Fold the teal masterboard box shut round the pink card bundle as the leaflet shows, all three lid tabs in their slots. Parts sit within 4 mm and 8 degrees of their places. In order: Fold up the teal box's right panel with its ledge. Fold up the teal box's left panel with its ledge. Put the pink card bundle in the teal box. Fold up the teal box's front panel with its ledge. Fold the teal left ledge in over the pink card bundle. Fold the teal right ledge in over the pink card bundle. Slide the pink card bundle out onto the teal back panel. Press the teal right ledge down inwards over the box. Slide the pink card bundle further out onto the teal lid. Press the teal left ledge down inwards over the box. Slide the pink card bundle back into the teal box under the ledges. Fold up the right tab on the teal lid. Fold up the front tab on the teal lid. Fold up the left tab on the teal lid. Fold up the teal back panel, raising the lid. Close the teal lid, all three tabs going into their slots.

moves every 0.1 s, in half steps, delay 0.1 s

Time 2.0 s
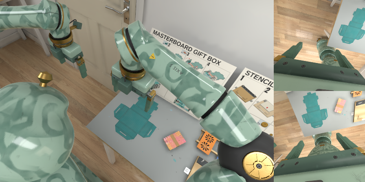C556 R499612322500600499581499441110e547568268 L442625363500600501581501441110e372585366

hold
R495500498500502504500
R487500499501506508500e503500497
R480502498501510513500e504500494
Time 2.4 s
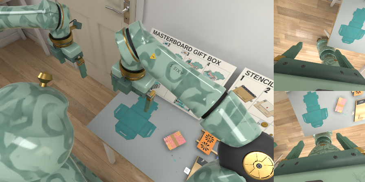C556 R498612322497600499580502440110e547568268 L442625363500600501581501441110e372585366

R474502495500512517500e508502493
R468500496499514524500e510506494
R462498496499518529500e512506493
R453494495496524532500e513506490
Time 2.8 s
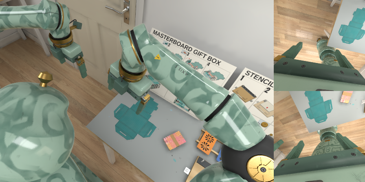C556 R493613321484599500573512433110e549568267 L442625363500600501581501441110e372585366

R446488494494530537500e513506490
R439482494490534545500e516508487
R436474496486540551500e518510486
R435462499481544555500e520512485
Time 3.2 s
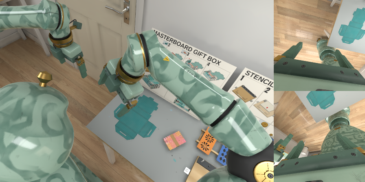C556 R481610320457590501551525418110e551569265 L442625363500600501581501441110e372585366

R434450501475550560500e519514488
R438438506466554566500e521514483
R448426515457558569500e521514483
R459416526450562572500e523516482
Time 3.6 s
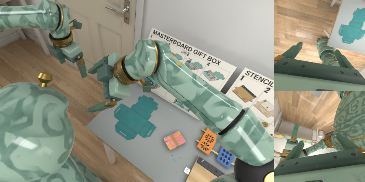C556 R467597322421561509499514401110e556572261 L442625363500600501581501441110e372585366

R473410535443566577500e524518479
R493408546434566581500e525518477
R517412558427566586500e523518478
R541424568420566589500
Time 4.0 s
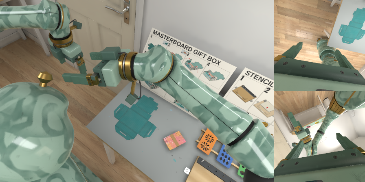C556 R464581330408525529464466413110e559574258 L442625363500600501581501441110e372585366

R565442575414566591500
R586464577412564592500
R600490576410564593500
R612520567409564595500
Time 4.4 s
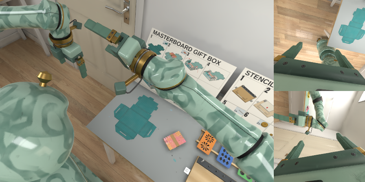C556 R478571346424498564479406472110e563578253 L442625363500600501581501441110e372585366

R619550553409566595500
R623578536410566593500
R618600514413566588500
R607618491415568582500e514514475
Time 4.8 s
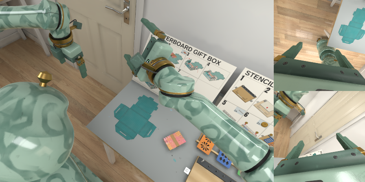C556 R503583356460510591547417530110e567582248 L442625363500600501581501441110e372585366

R595626468419568576500e512514476
R582630447422568569500e514516475
R567628427424566561500e512514476
R553622412426564552500e509510479
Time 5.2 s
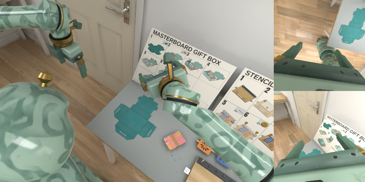C556 R523612346491555583596482523110e571586241 L442625363500600501581501441110e372585366

R541608399431560543500e507510480
R530596393435556535500e506510483
R523580391440552527500e505508485
R515566394444548521500e504510490
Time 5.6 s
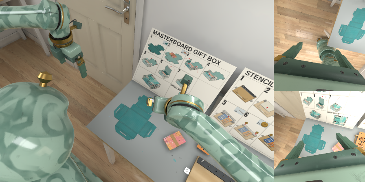C556 R530633324499586552598511483110e572589237 L442625363500600501581501441110e372585366

R510552399448542517500e503508490
R506542405453534513500e501506491
R506530415458530508500e501502491
R504522425465524504500e500504496
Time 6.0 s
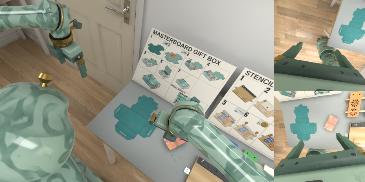C556 R532641306500597524589511456110e573590234 L442625363500600501581501441110e372585366

R502514436471520503500e502508495
R500510448475516502500e503506497
R501508461481512501500e499500498
R499504472487508501500e500500496
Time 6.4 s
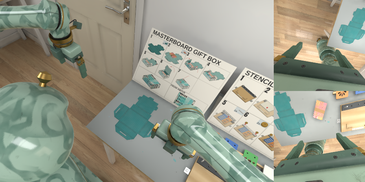C556 R532644294500600505582503443110e574592232 L442625363500600501581501441110e372585366

R500500483492504501500
hold
hold
R500500500
